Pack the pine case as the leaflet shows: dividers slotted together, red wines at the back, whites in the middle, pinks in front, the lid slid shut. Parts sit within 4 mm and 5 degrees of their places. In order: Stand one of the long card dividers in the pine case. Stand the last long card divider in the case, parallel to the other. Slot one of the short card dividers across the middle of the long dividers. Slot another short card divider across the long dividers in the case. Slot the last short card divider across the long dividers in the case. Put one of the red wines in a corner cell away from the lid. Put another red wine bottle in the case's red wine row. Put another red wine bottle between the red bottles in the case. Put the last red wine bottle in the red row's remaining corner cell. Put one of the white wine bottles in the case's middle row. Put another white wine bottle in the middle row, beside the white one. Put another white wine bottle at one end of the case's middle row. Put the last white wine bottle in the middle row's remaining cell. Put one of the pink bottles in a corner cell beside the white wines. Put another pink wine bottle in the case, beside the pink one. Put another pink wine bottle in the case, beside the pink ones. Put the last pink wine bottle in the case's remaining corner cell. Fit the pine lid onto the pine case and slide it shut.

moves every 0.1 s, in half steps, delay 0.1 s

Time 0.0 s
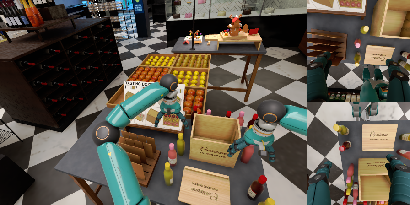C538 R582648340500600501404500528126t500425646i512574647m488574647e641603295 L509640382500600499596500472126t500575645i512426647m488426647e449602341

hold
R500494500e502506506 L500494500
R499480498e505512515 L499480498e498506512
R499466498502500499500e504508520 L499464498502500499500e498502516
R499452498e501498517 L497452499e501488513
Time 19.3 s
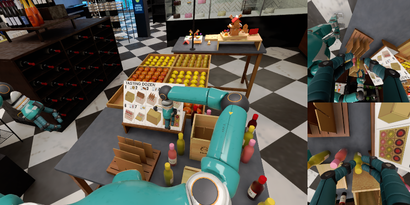C538 R503666406502600504534495594012t500485645i512514646m488514646e563599362 L377620379549587505488500599026t500522646i512479647m488479647e337585303

R381502492499502503500e408500535
R381502492497502503500e406504530
R381502492
R382500494499502503500
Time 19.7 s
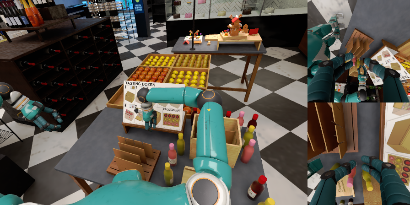C538 R477666404501600502535498594012t500485645i512514646m488514646e542599370 L377620379549587505488500599026t500522646i512479647m488479647e337585303

R382502494499502503500
R390508493498502501500
R419524494
R451534497501500502500
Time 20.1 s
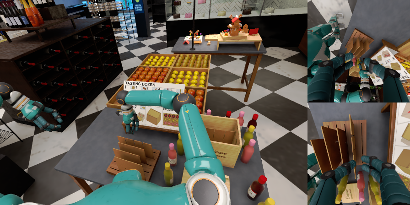C538 R449668402501600500537500593012t500485645i512514646m488514646e515604372 L377620379549587506488500599026t500522646i512479647m488479647e337585303

R480526500e481510497
hold
R500500500
hold
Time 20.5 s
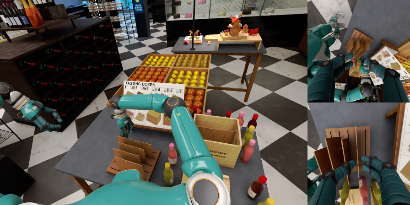C538 R445672402500600500537500593012t500485645i512514646m488514646e512605372 L377620379549587506488500599026t500522646i512479647m488479647e337585303

hold
hold
R498520496t500497500i500503500m500503500
R496544491
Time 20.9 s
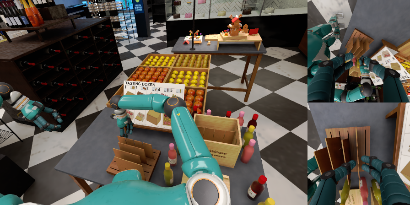C538 R445673402500600500537500593012t500485645i512514646m488514646e512606372 L377620379549587506488500599026t500522646i512479647m488479647e337585303

R497554493
R499548498
R500530500
hold
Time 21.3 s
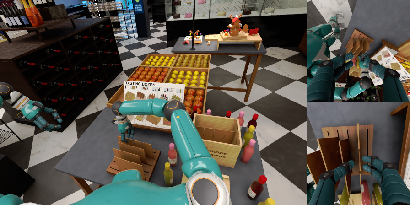C538 R444683401500600500537500593017t500482645i512517646m488517646e512612372 L377620379549587505488500599026t500522646i512479647m488479647e337585303

R500500500
hold
Rt500503500i500497500m500497500
Rt500504500i500496500m500496500
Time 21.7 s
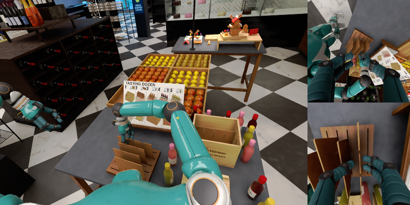C538 R444684401500600500537500593017t500483645i512516646m488517646e512612372 L377620379549587506488500599026t500522646i512479647m488479647e337585303

Rm500496500
Rt500504500i500496500m500496500
Rt500504500i500496500m500496500
Ri500496500m500496500
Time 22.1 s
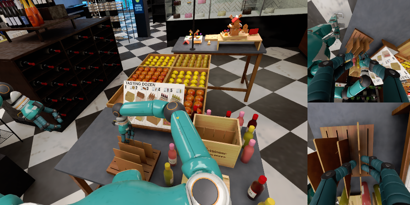C538 R444684401500600500537500593007t500487645i512512646m488512646e512612372 L377620379549587506488500599026t500522646i512479647m488479647e337585303

Rt500504500i500496500m500496500
Rt500504500i500496500m500496500
Ri500496500m500495500
Rt500499500i500500501m500498500
Rt500508496i500493497m500494497
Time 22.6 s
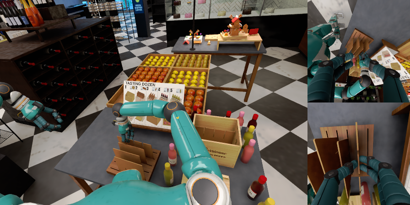C538 R444684401500600500537500593001t500491645i512508647m488508647e512612372 L377620379549587506488500599026t500522646i512479647m488479647e337585303

Rt500518490i500486493m500487493
R500496500t500525485i500481489m500482490
R500476500i500482490
R502452499t500523487m500482491
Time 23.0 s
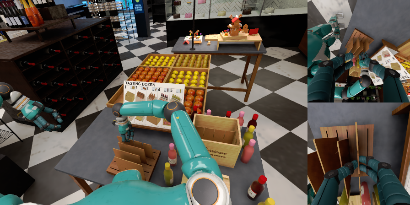C538 R444683401500600500537500593000t500492644i512506646m488506646e512611372 L377620379549587505488500599026t500522646i512479647m488479647e337585303

R514426498e518452497
R526404500500502500500i500483491e529440496
R533392501e534438494
R536392498e533442490
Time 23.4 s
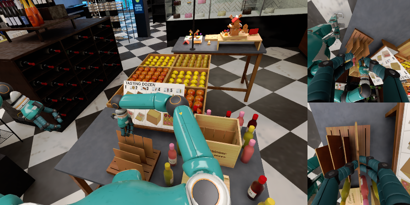C538 R448665401500600501538499593000t500493644i512507646m488507646e518599371 L377620379550587506488500599026t500522646i512479647m488479647e337585303

R539388499
R543390499
R558402499499502498500
R574412499501504497500
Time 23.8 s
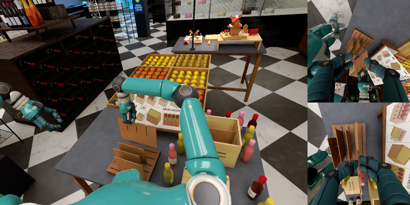C538 R456644401499600501538499593000t500493644i512507646m488507646e524590369 L377620379550587506488500599026t500522646i512479647m488479647e337585303

R591432498
R605454496502502499500e589474475
R614476497502502499500e597484471
R617490498501504497500e596498470
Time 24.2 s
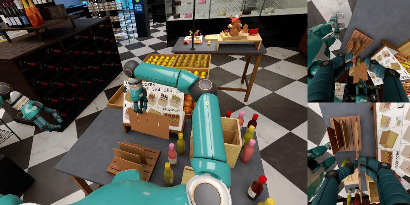C538 R475629400500600502540498592000t500493644i512507646m488507646e540583365 L377620379550587505488500599026t500522646i512479647m488479647e337585303

R617500498501504497500e592506467
R617498498e590504457
R619500494501504497500
R618502495501504497500m500481489
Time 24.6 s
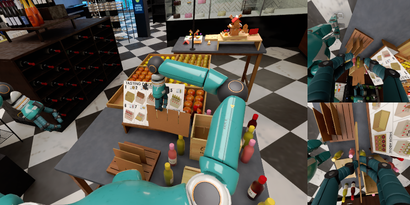C538 R501627400501600504541496591000t500493644i512507646m488507646e561583357 L377620379550587506488500599026t500522646i512479647m488479647e337585303

R618502497501504497500
R618500497
R616500496502502499500
R616502496502504499500
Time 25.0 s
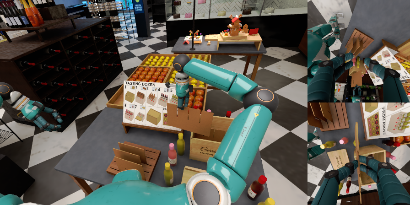C538 R530628399502600505544494590000t500493644i512507646m488507646e581587342 L377620379550587506488500599026t500522646i512479647m488479647e337585303

R611500495501504497500e545504443
R601500496501502497500
R580500498502502499500
R560500498
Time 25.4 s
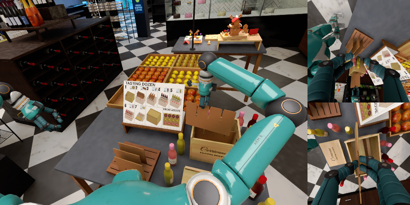C538 R551628399503600507546493589000t500493644i512507646m488507646e588587334 L377620379550587506488500599026t500522646i512479647m488479647e337585303

R537500499501502497500
R520500500
R509500500
R506500499
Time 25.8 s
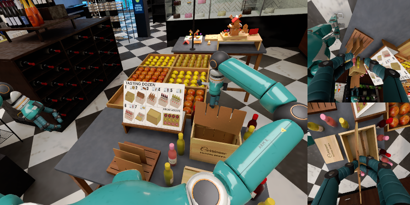C538 R560628398504600507547492588000t500493644i512507646m488507646e591588330 L377620379549587506488500599026t500522646i512479647m488479647e337585303

hold
hold
hold
R498516501502500499500
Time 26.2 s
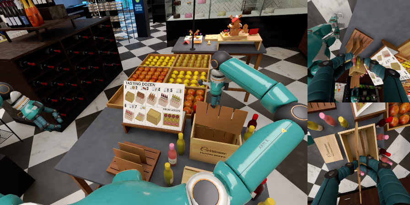C538 R561628398504600507547492588000t500493644i512507646m488507646e591589329 L377620379549587506488500599026t500522646i512479647m488479647e337585303

R496534500501498497500
R497540499501496497500
R499538498500492500500
R498538494500484500500
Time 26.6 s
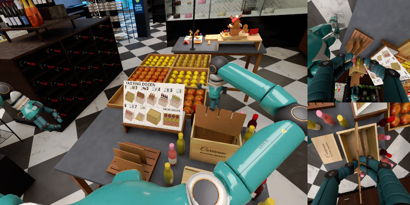C538 R561634398505600508545490589000t500493644i512507646m488507646e592590329 L377620379549587506488500599026t500522646i512479647m488479647e337585303

R497538493500476500500
R499538494501478502500
R500538496501488502500
R500538500500494500500
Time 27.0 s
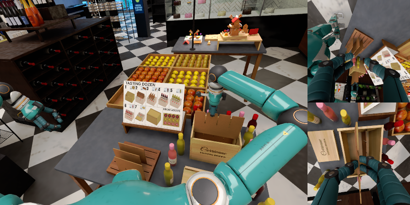C538 R560642397504600509532490594000t500493644i512507646m488507646e594592327 L377620379549587506488500599026t500522646i512479647m488479647e337585303

R500542500
R500558500
R500574500
R500588500e502516506
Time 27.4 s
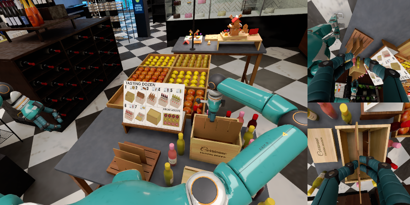C538 R560652397503600509530491595000t500493644i512507646m488506646e595594327 L377620379549587506488500599026t500522646i512479647m488479647e337585303

R500592500e500514509
R500588500
R500576500
R501562497
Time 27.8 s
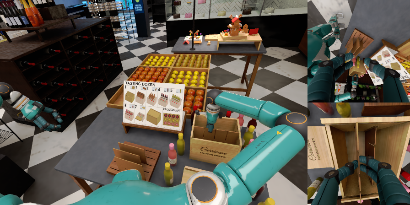C538 R560674397503600509530491595000t500493644i512507646m488507646e595599329 L377620379549587506488500599026t500522646i512479647m488479647e337585303

R502546499
R500534500i500483492
R500526500
R500516500
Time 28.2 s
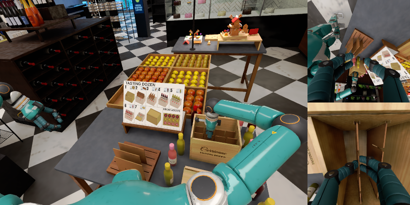C538 R560683397503600509530491595000t500493644i512507646m488507646e595602331 L377620379549587506488500599026t500522646i512479647m488479647e337585303

hold
hold
hold
Rt500517491i500487494m500485493
Rt500506497i500495498m500495498
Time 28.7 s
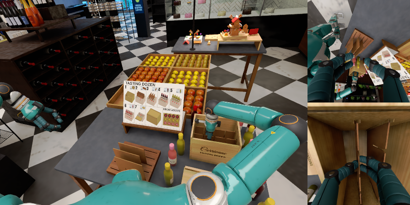C538 R560684397503600509530490595000t500492644i512508646m488507646e595602331 L377620379550587505488500599026t500522646i512479647m488479647e337585303

Rt500499500i500501500m500501500
Rt500498500i500502500m500502500
Rt500497500i500503500m500503500
Rt500496500i500503500m500503500
Ri500503500m500503500
Rt500497500
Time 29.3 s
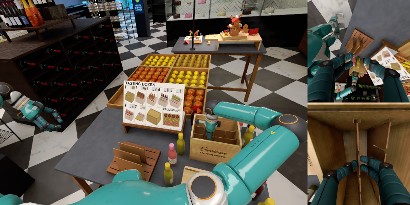C538 R560685397503600509530491595004t500489644i512511646m488511646e595602331 L377620379549587505488500599026t500522646i512479647m488479647e337585303

Rt500497500
hold
R498494496
R498470496
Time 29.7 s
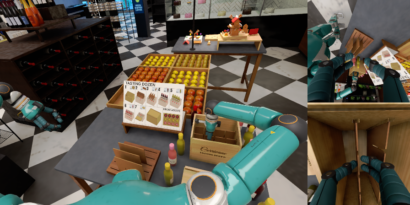C538 R561685397503600509530491595007t500488644i512512646m488512646e594602331 L377620379549587506488500599026t500522646i512479647m488479647e337585303

R498444494
R494424496t500499501i500501500m500501500
R486422493i500502500
R456444489t500499501m500502500
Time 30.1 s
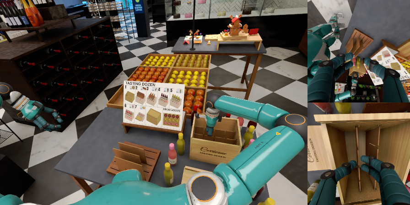C538 R559670396503600509530490595010t500486645i512513646m488513646e595598328 L377620379549587506488500599026t500522646i512479647m488479647e337585303

R427468482498502501500e485488522
R402488475e476488536
R390498473496502502500
R388500472496502502500t500499500
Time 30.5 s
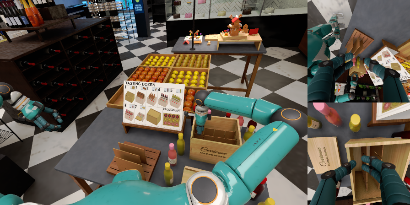C538 R539666391503600508531492595012t500485645i512514646m488514646e591596335 L377620379549587506488500599026t500522646i512479647m488479647e337585303

R387502470496502502500
R385502471498502501500
R386502473498502501500
R388500472496502502500e432498564
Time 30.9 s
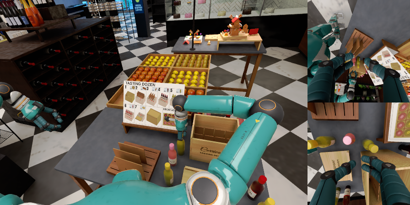C538 R517666385503600506532493594012t500485645i512514646m488514646e583597345 L377620379549587505488500599026t500522646i512479647m488479647e337585303

R387500470497502503500e424494561
R385500471497502503500
R387504470496502502500
R385502471498502501500
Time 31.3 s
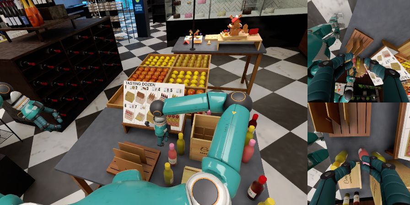C538 R493666378502600503534496594012t500485645i512514646m488514646e566596359 L377620379549587505488500599026t500522646i512479647m488479647e337585303

R385500471499502503500
R387500470497502503500e399498533
R389502470497502503500e396498526
R390504471499502503500e393502520
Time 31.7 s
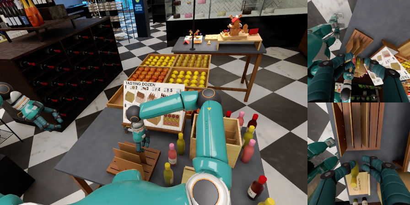C538 R468667371501600502535498593012t500485645i512514646m488514646e544597369 L377620379549587506488500599026t500522646i512479647m488479647e337585303

R395508474498502501500e399510513
R424522481498502501500e426516506
R456534489
R482528495499500503500
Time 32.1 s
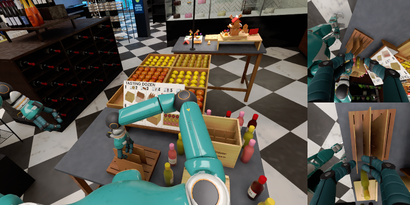C538 R448671366501600500537499593012t500485645i512514646m488514646e520600372 L377620379549587506488500599026t500522646i512479647m488479647e337585303

hold
hold
hold
R498522494t500497500i500503500m500503500
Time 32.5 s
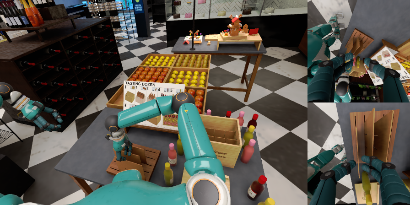C538 R447672366500600500537500593012t500485645i512514646m488514646e520601372 L377620379549587506488500599026t500522646i512479647m488479647e337585303

R496544491
R499552492
R499546498
R499528498
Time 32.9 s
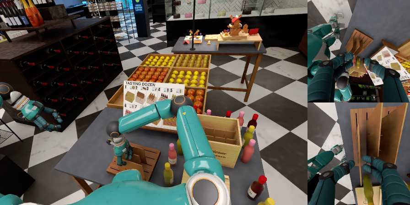C538 R446681364500600500537500593018t500482645i512517646m488517646e519605373 L377620379549587505488500599026t500522646i512479647m488479647e337585303

R499510498
R500502500
hold
Rt500503500i500496500m500497500
Rt500504500m500496500
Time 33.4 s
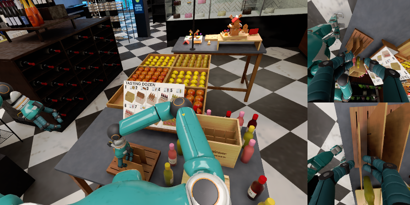C538 R446684364500600500537500593018t500482645i512517646m488517646e518607373 L377620379549587506488500599026t500522646i512479647m488479647e337585303

Ri500495500
Rt500504500i500495500m500496500
Rt500504500i500495500m500496500
Ri500495500
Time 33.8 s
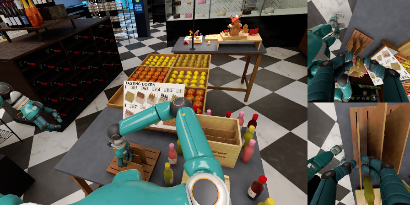C538 R446684364500600500537500593007t500487645i512511647m488512646e519607373 L377620379549587506488500599026t500522646i512479647m488479647e337585303

Rt500504500i500495500m500496500
Rt500504500i500495500m500496500
Ri500496500m500496500
Rt500499500i500500499m500496500
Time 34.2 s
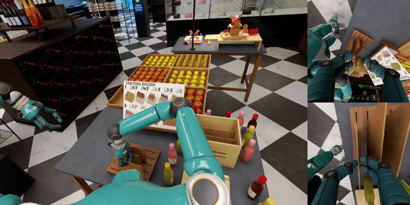C538 R446684364500600500537500593001t500490645i512507647m488508646e519607373 L377620379549587506488500599026t500522646i512479647m488479647e337585303

Rt500504498i500496498m500498499
Rt500514493i500488494m500491495
Rt500523487i500482491m500485492
Rt500525486i500480490m500483491
R500496500
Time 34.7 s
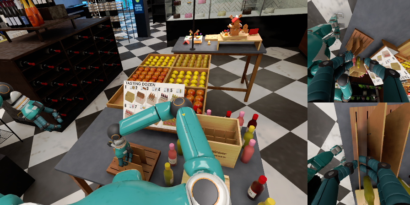C538 R446684364500600500537500593000t500492644i512506646m488506645e519607373 L377620379549587505488500599026t500522646i512479647m488479647e337585303

R502476499i500480490
R504450500500502500500t500523487m500483491
R515426504500504500500
R525406509500508500500e533440490
